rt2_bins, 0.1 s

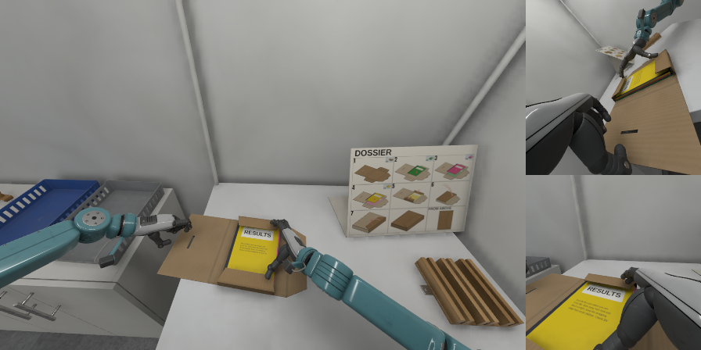R 439 -13 881, 14 69 -71, 99 -13 7, 96, tips 16 -37 106, 21 130 107, 4 131 108. L 470 270 887, 15 -29 -95, -46 83 -32, 30, tips 16 -16 107, 16 -78 108, 6 -43 74. Base. Camera 137 1 1422, 77 1 -64, 1 -100 0

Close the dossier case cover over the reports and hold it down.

0 128 128 128 128 128 128 0 128 128 128 128 128 128 128 128 128 129 132 120 124 125 127 174 128 128 128 128 128 128 128 128 128 128 128 128
